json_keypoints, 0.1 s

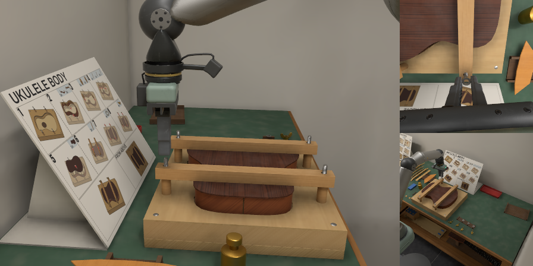R 660 62 149, 0 0 -100, -9 100 0, 15. Base. Camera 543 749 398, 7 -95 -31, -100 -8 1
{"arm": {"points": [660.8, 62.6, 268.8, 662.0, 45.0, 148.8, 658.9, 80.0, 148.8]}, "base": [0.0, 0.0, 0.000]}

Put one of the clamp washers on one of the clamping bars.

{"arm": {"points": [660.7, 62.0, 268.6, 661.5, 47.3, 148.6, 659.0, 76.9, 148.7]}, "base": [0.0, -1.7, 0.000]}
